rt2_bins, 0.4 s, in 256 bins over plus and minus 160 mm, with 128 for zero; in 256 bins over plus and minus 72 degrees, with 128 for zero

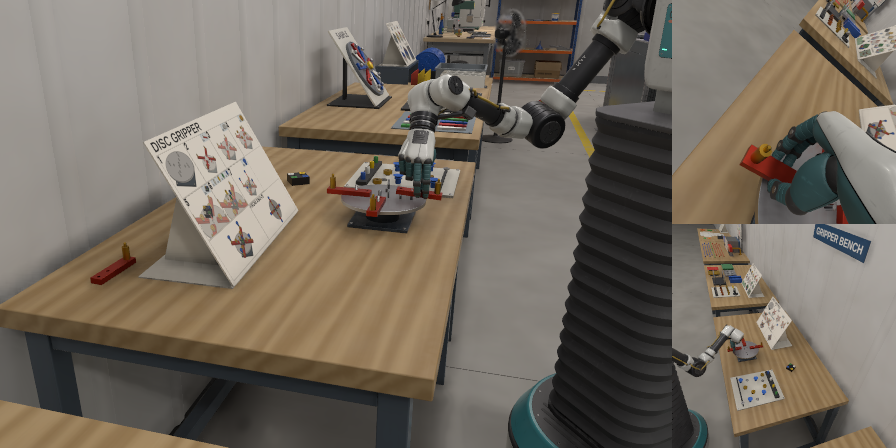R 527 -236 903, 0 2 -100, 65 76 1, 18, tips 15 28 124, 24 62 126, 6 62 125, -10 43 56, -22 42 51. Base. Camera 1256 866 1327, -39 -85 -36, -91 42 1

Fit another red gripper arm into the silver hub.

0 128 128 121 128 128 128 245 128 128 128 128 128 128 128 128 128 128 128 128 128 128 128 128 128 128
